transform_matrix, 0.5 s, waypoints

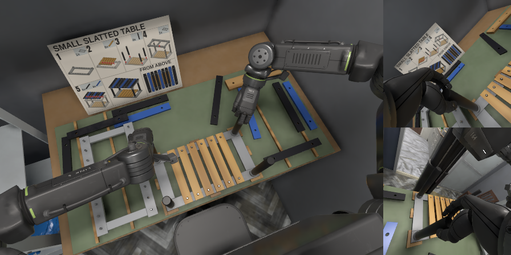R 440 -178 200, 0 0 -100, -78 63 0, 29, tips 13 18 104, 20 59 105, 5 60 105, -8 34 55, -18 32 50. L 446 140 201, -1 -1 -100, -99 14 0, 27, tips 12 -19 105, 20 -59 106, 6 -59 105, -8 -34 55, -19 -34 49. Base. Camera 211 103 847, 35 -15 -92, -35 -94 2
right matrix: -0.628 -0.778 0.004 0.440 -0.778 0.628 0.004 -0.178 -0.005 -0.001 -1.000 0.200; gripper: 0.029; thumb: 0.013 0.018 0.104; index: 0.020 0.059 0.105; middle: 0.005 0.060 0.105; ring: -0.008 0.034 0.055; little: -0.018 0.032 0.050
left matrix: -0.143 -0.990 -0.006 0.446 -0.990 0.143 -0.007 0.140 0.008 0.005 -1.000 0.201; gripper: 0.027; thumb: 0.012 -0.019 0.105; index: 0.020 -0.059 0.106; middle: 0.006 -0.059 0.105; ring: -0.008 -0.034 0.055; little: -0.019 -0.034 0.049
base: 0.000 0.000 0.000

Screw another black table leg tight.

right matrix: -0.346 -0.938 0.002 0.440 -0.938 0.346 -0.005 -0.177 0.004 -0.004 -1.000 0.202; gripper: 0.027; thumb: 0.012 0.020 0.104; index: 0.020 0.060 0.105; ring: -0.008 0.033 0.055; little: -0.018 0.032 0.049
left matrix: -0.108 -0.994 -0.002 0.445 -0.994 0.108 -0.006 0.141 0.006 0.002 -1.000 0.201; gripper: 0.026; thumb: 0.013 -0.020 0.105; middle: 0.005 -0.058 0.105; ring: -0.009 -0.034 0.056; little: -0.018 -0.034 0.049
